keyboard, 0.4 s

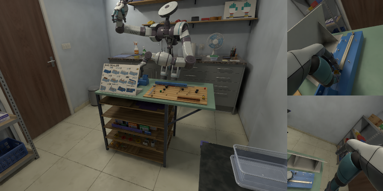R -243 -100 1715, 0 100 0, -63 0 -78, 119, tips 21 -14 152, 30 130 154, 6 130 155. L -67 479 1603, 1 100 1, 92 -1 40, 18, tips 22 -39 153, 33 -77 154, 9 -77 154. Base. Camera 1395, -2 41 91, 100 4 0

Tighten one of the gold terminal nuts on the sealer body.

L> f2 w2 q38 j1 index 0 -1 0 middle 0 -1 0
